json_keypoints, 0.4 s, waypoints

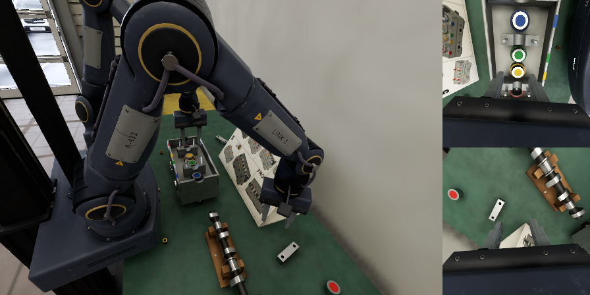R 426 -359 169, 0 1 -100, -71 71 1, 50. L 339 40 200, 0 0 -100, -98 19 -1, 46. Base. Camera 122 -570 629, 41 71 -58, 88 -46 5
{"right": {"points": [426.6, -360.3, 289.0, 450.6, -384.1, 168.7, 401.5, -334.8, 169.3]}, "left": {"points": [338.0, 40.0, 320.3, 306.4, 45.8, 200.1, 370.8, 33.4, 200.5]}, "base": [0.0, 0.0, 0.000]}

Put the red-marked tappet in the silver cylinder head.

{"right": {"points": [491.9, -475.5, 233.4, 517.9, -498.4, 113.4, 465.0, -453.2, 113.5]}, "left": {"points": [392.6, 173.4, 333.5, 362.1, 184.8, 213.4, 423.3, 161.2, 213.5]}, "base": [0.1, 0.0, 0.000]}
